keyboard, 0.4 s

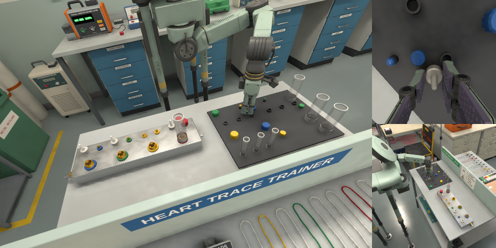R 206 485 542, 0 100 0, -30 0 -95, 24. Base. Camera 521, -8 71 70, 99 11 0

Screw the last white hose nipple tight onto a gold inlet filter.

> a44 r35 s13 e1 x10
